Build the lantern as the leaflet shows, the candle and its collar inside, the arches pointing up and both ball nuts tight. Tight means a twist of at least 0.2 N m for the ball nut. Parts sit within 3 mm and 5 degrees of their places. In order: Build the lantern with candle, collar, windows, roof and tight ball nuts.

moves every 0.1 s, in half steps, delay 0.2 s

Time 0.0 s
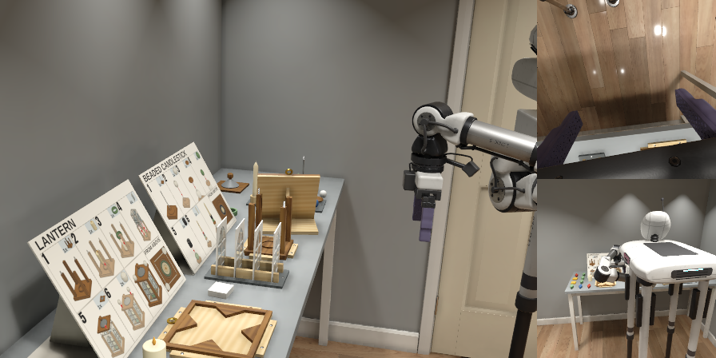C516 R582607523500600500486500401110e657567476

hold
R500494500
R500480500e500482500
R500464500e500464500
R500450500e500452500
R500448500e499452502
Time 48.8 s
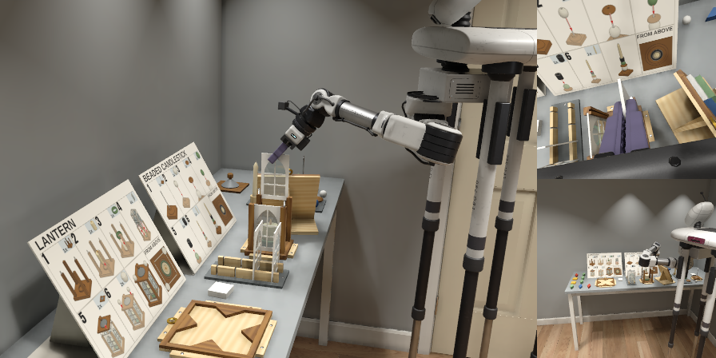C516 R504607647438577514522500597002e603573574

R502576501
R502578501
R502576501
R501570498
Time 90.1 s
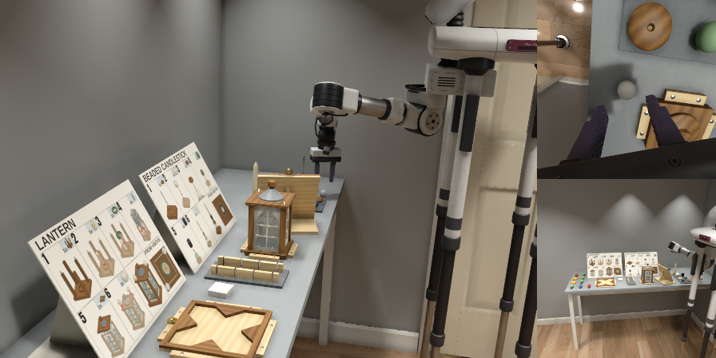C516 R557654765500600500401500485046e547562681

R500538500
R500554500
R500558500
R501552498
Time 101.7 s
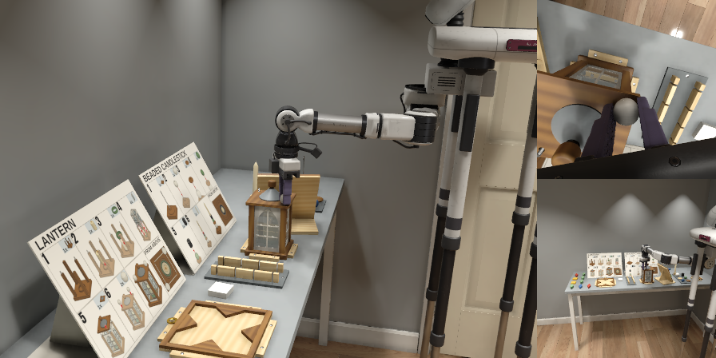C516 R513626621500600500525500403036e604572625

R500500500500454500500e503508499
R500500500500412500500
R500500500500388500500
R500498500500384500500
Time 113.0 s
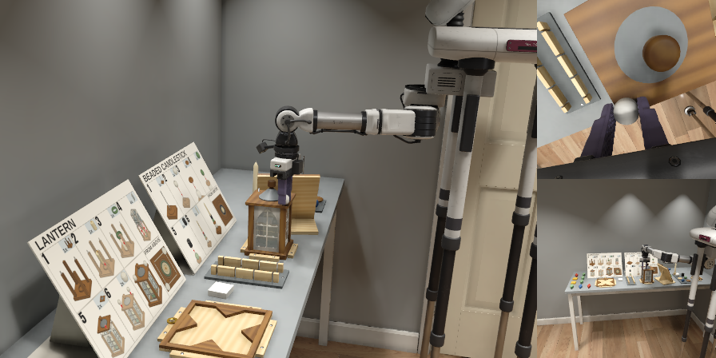C516 R513626620500600500559500580027e604569626

R499502502500618500500
R499502502501618498500
R501502503501618498500
R502502501500618500500
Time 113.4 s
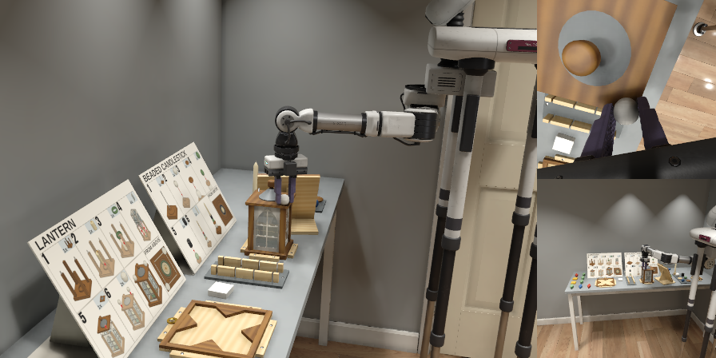C516 R513626620500600500600500510027e604571625

R502502501500620500500
R502502501501620498500
R501502503501618498500
R501502503501610498500e496514499
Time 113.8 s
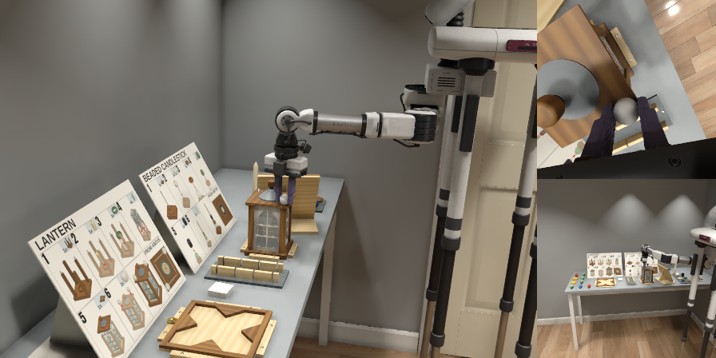C516 R513626620500600499574500433027e604572625

R501502503500572500500
R500502500500530500500
hold
hold
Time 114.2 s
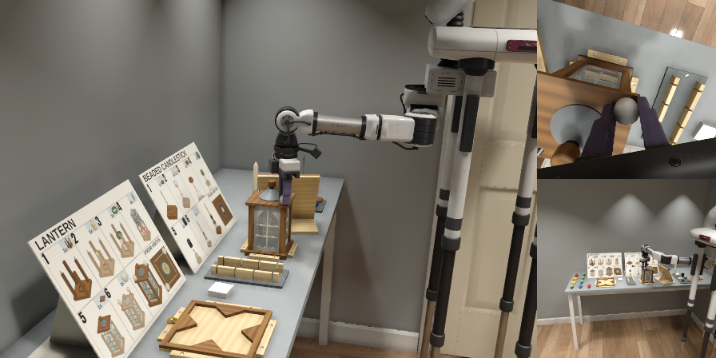C516 R513626620500600500521500402027e604574625

R502502501500500500510
hold
hold
R500500500
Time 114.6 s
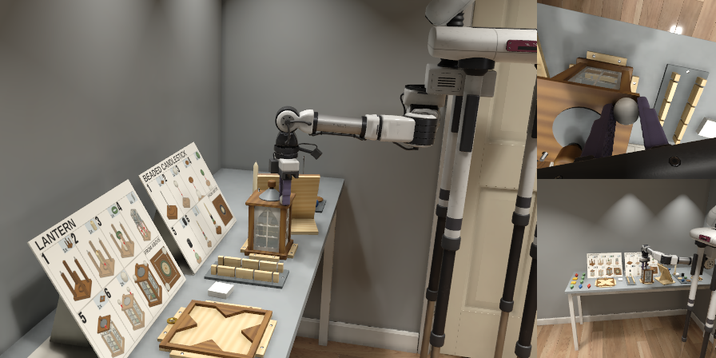C516 R513627621500600500519500402035e604574625

R498498499500492500500
R498498499500452500500
R500500500500410500500
R500500500500388500500
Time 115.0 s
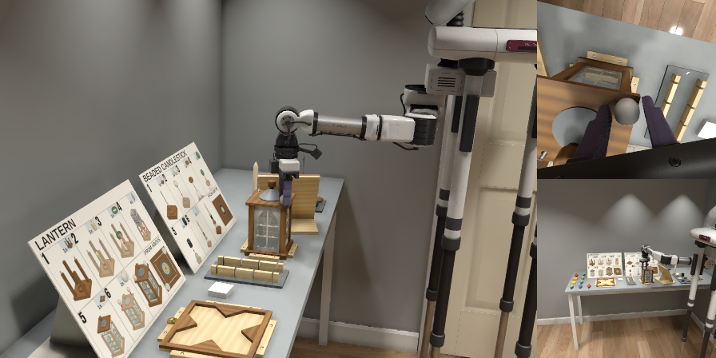C516 R513627621500600500531500405037e604574625

R500500500500384500500
R500500500500382500500
R500500500500380500500
R500500500500380500500
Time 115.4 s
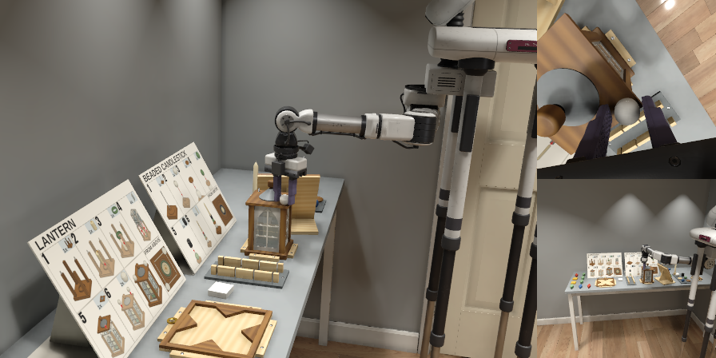C516 R513627621500600500590500457037e604572625

R500500500500382500500
R500500500500382500500
R500498500499382502500
R500498500499382502500
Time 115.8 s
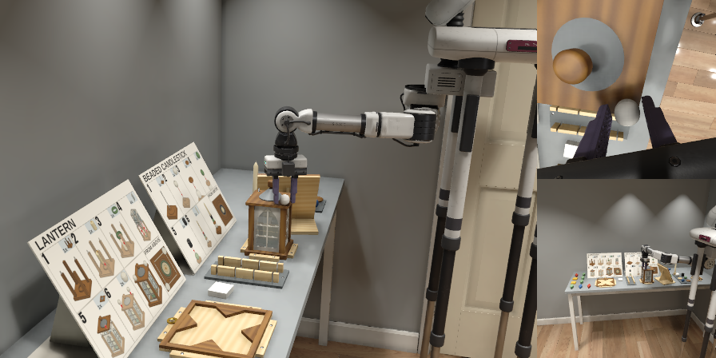C516 R513627621501600500592499538037e603571626

R500500500500382500500
R500500500500382500500
R500500500500382500500
R500500500500382500500
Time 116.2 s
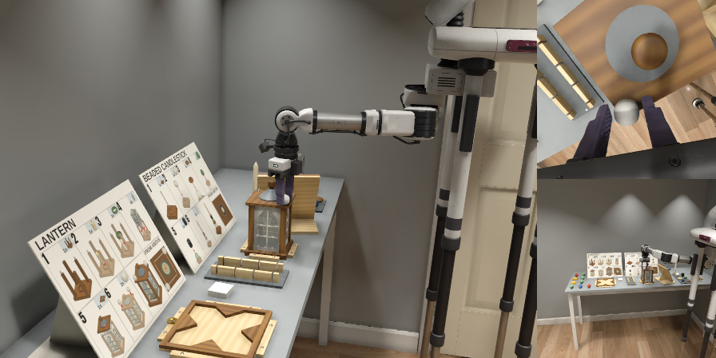C516 R513627621500600500534500594037e604569626

R501500498500382500500e503500499
R500500500500382500500
R500500500500382500500
R500500500498380499500
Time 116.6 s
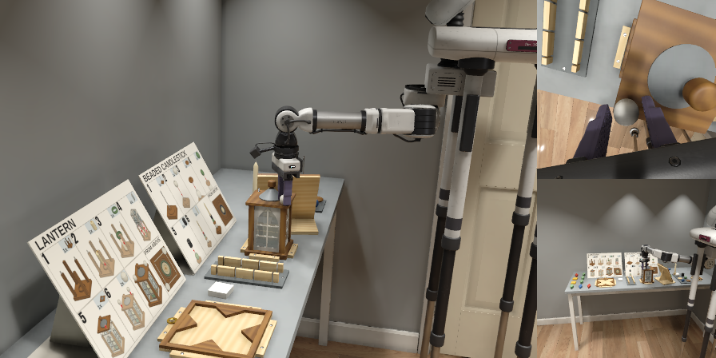C516 R513626621500600501454500589037e604568626

R500500500498380499500
R500500500499382502500
R500498500499382502500
R500498500500382500500
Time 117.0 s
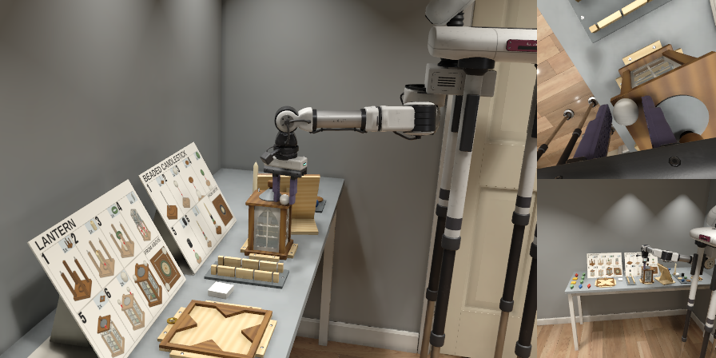C516 R513627621500600500403500525037e604565626

R499500502500382500500
R500500500500382500500
R501500498500382500500
R500498500500382500500
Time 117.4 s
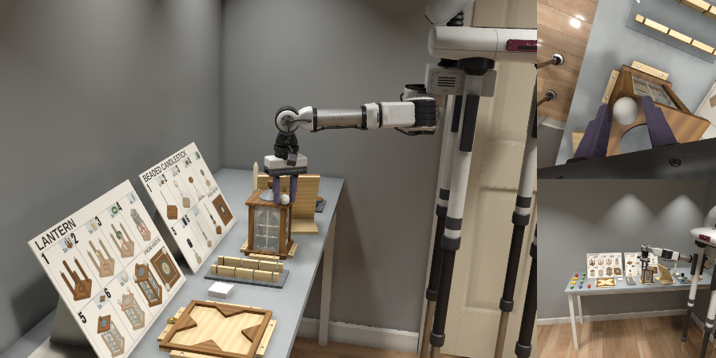C516 R513626621500600500416500445037e604562627

R500500500500396500484
R500498500500474500500
R500502500500560500500
R500502500500608500500
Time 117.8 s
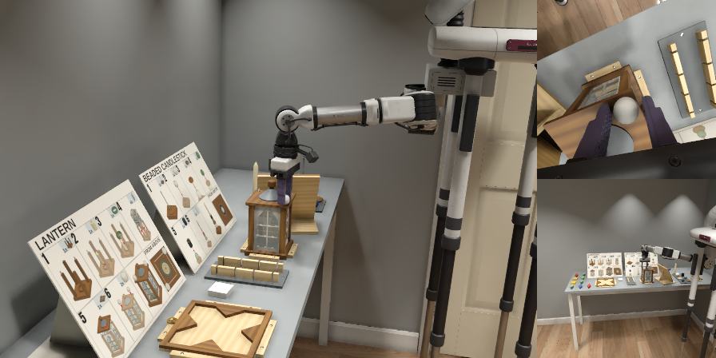C516 R513626621500600500462500408037e603559628

R500502500500618500500
R500502500500620500500
R500502500500618500492e499524494
R500502500500618500500
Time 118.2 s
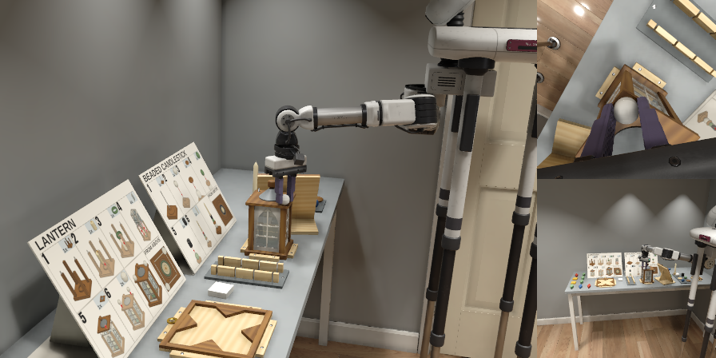C516 R513626621500600500407500462027e604562627

R500502500500618500500
R500502500501618498500
R500502500501618498500
R500502500500618500500
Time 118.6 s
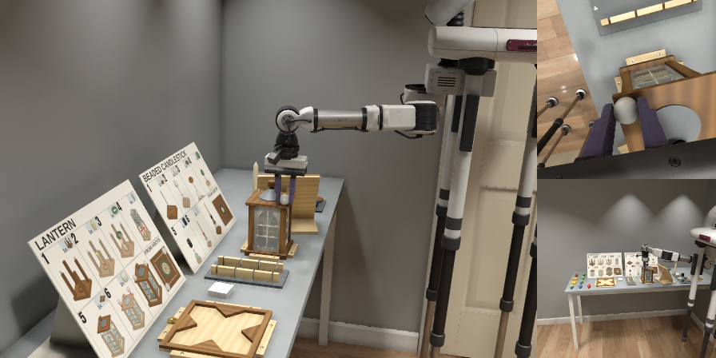C516 R513626621500600500409500542026e604566626

R500502500500620500500
R497502501500620500500
R497502501500618500500
R499502502500618500500
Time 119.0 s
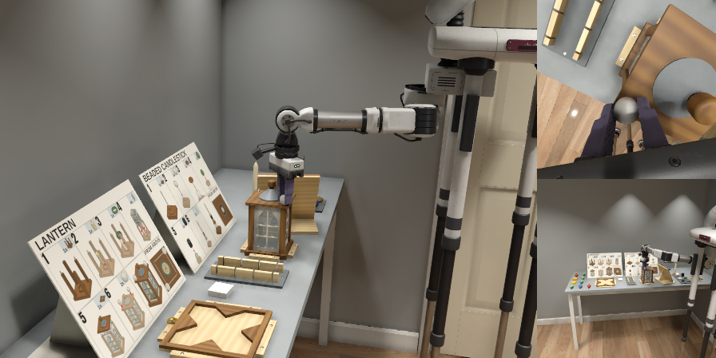C516 R513626620500600500471500596026e604568626

R499502502500618500500
R499502502501618498500
R499502502501618498500
R499502502500620500500
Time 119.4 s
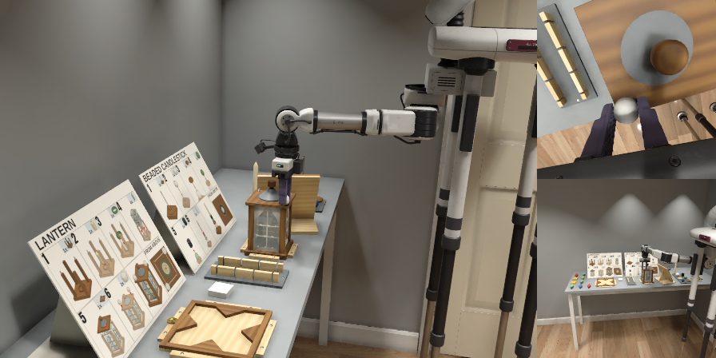C516 R513626620500600500551500586026e604569626

R499502502502620501500
R499502502503618499500
R501502503501618498500
R501502503500618500500
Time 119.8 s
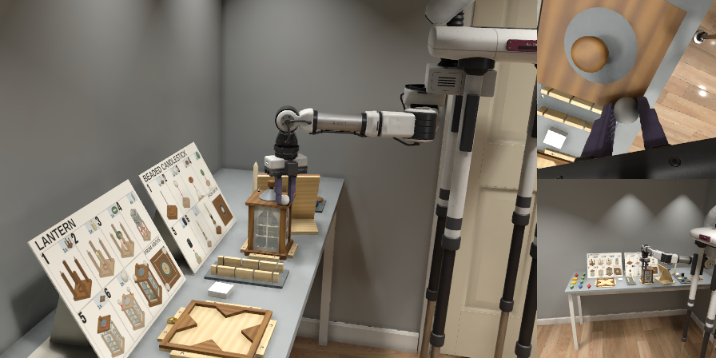C516 R513626620500600500598500520026e604571625

R501502503500620500500
R499502502501620498500
R499502502501618498500
R499502502500618500500
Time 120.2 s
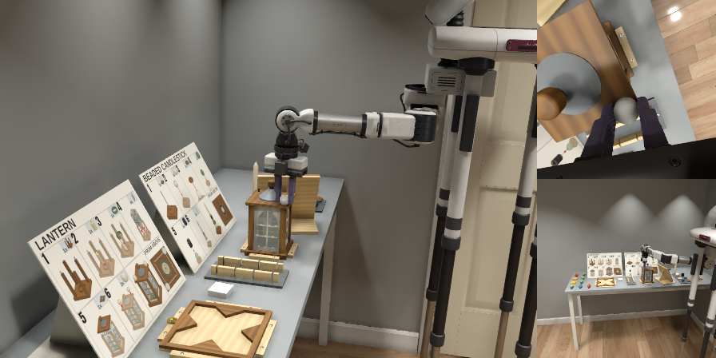C516 R513626620500600500581500441026e604572625

R499502502500610500500
R500502500500572500500
R500502500500530500500
hold
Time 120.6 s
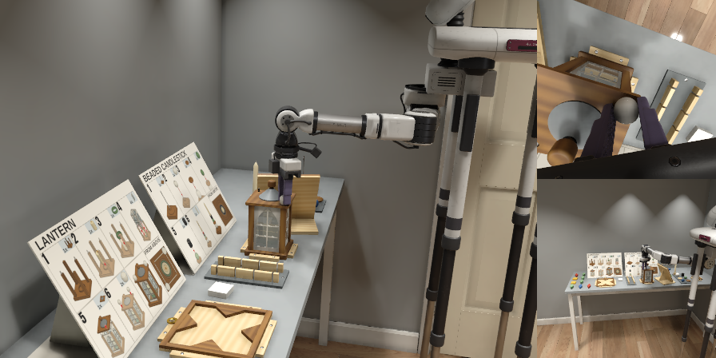C516 R513626620500600500523500403026e604573625

hold
R500502500500500500510
hold
hold
hold
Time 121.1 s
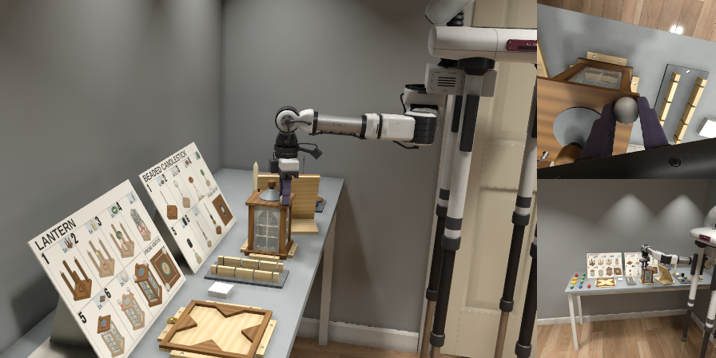C516 R513626620500600500519500402026e604573625

hold
R500500500500498500500
R500500500500490500500
R500500500500452500500
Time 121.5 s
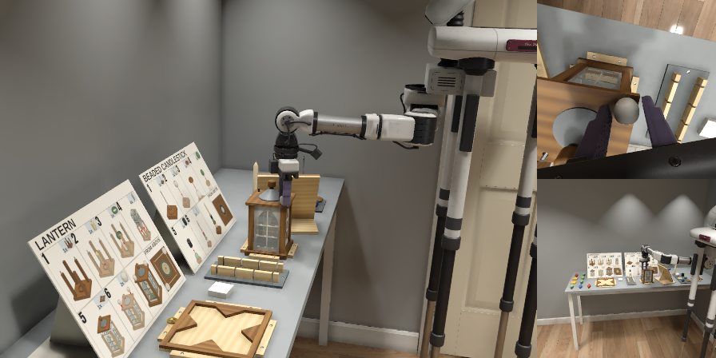C516 R513627621500600500520500402036e604573625

R500500500500412500500e500502500
R500500500500388500500
R500500500500382500500
R500500500500382500500
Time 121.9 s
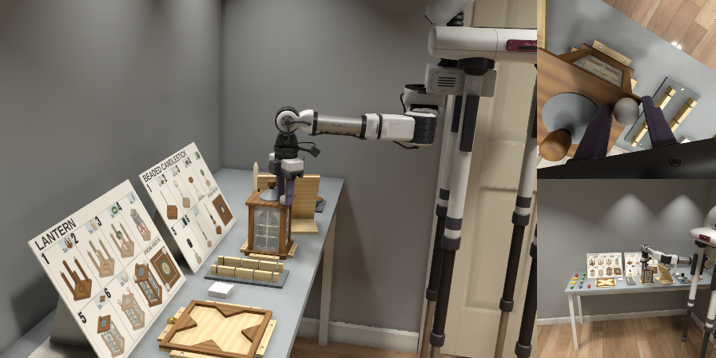C516 R513627621500600500565500424036e604573625

R500500500500382500500
R500500500500382500500
R500500500500382500500
R500500500500382500500
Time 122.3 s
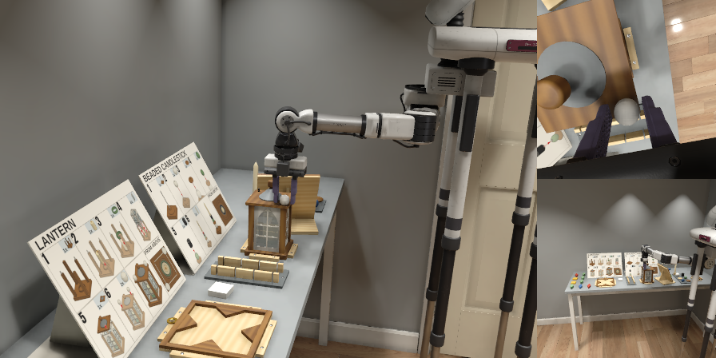C516 R513627621500600500600500497036e604571625

R500500500500380500500
R500500500500380500500
R500500500500382500500e500498500
R500500500500382500500
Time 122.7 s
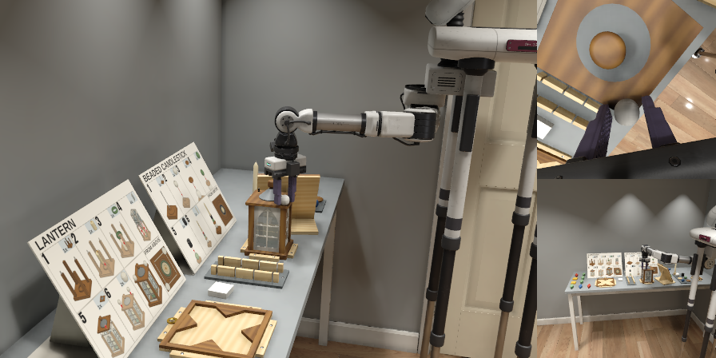C516 R513627621500600500569499573036e604570626

R500502500500382500500
R500502500498382499500
R500500500498382499500
R500498500499382502500
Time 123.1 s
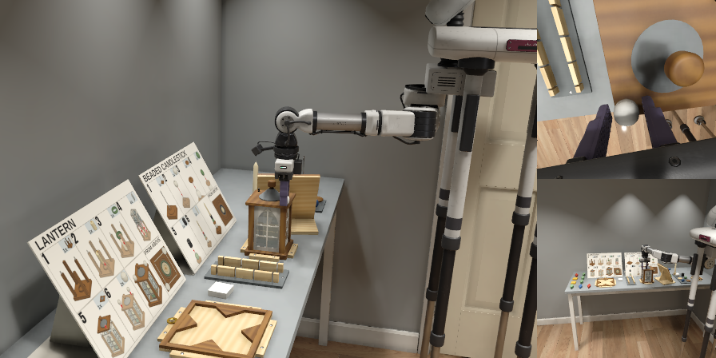C516 R513627621501600500493500600036e604569626

R501500498499382502500
R500500500500382500500
R500500500500382500500
R500500500500382500500
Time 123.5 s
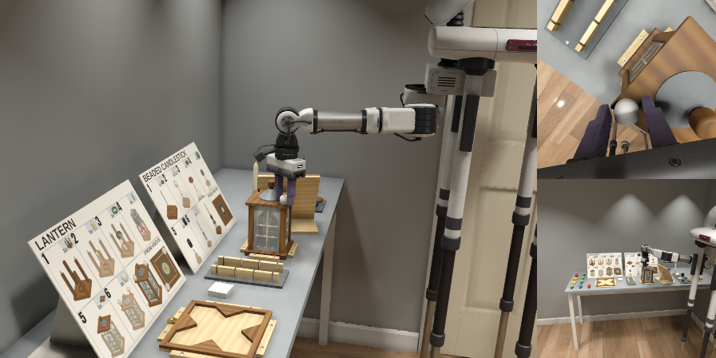C516 R513627620500600500422500562036e604567626

R500500500500382500500
R500500500500382500500e499492502
R500500500500382500500
R500500500500380500500
